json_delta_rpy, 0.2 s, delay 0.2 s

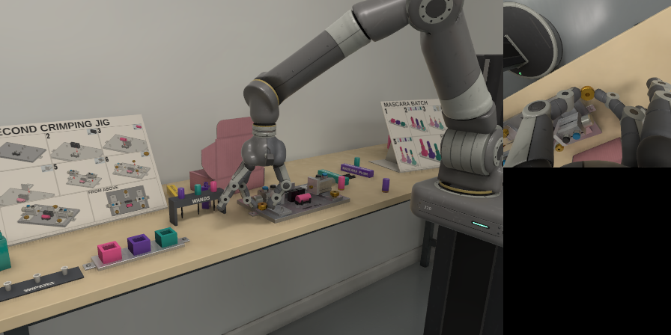R 461 -317 923, 0 -2 -100, 86 -51 1, 22, tips 0 -23 176, 30 109 169, 0 22 178, -30 105 172. Base. Camera 1046 460 1283, -56 -79 -27, -82 58 0

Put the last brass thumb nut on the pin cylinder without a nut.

{"arm": {"position": {"x": -24.6, "y": -6.2, "z": 2.7}, "rotation": {"roll": 0.2, "pitch": -0.1, "yaw": 7.7}, "grip": 0.05, "index": {"index_x": 0.0, "index_y": -3.3, "index_z": 1.0}}}
